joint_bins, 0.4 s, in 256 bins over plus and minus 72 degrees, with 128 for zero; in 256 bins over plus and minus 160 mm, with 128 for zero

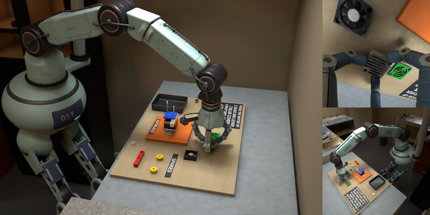R joints -10 58 55 4 60 -106, 621 138 29, -4 8 -100, -40 91 9, 40, tips 0 -25 133, 27 13 134, -26 13 134. Torso joints 251. Base. Camera 1110 -698 717, -56 67 -49, 78 63 -3

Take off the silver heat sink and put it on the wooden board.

128 130 128 129 126 127 45 128 127 128 128 129 128 128 129 128 128 128 128 128
